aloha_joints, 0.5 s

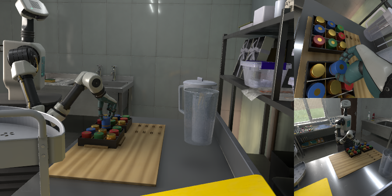R joints 15 18 133 43 -106 -14, 419 -203 918, -1 0 -100, 74 67 -1, 39, tips 15 18 125, 24 72 126, 6 72 125, -10 43 55, -22 42 50. Torso joints 317. Base. Camera 370 -1476 1253, 20 96 -18, 98 -19 3
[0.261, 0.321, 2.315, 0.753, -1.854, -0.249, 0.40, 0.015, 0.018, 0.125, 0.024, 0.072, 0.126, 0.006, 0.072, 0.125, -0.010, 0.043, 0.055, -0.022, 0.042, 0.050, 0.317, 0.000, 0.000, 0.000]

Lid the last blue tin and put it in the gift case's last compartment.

[0.231, 0.253, 2.266, 0.670, -1.849, -0.330, 0.25, 0.016, 0.038, 0.121, 0.023, 0.062, 0.124, 0.006, 0.062, 0.122, -0.010, 0.043, 0.056, -0.022, 0.042, 0.050, 0.317, 0.000, 0.000, 0.000]
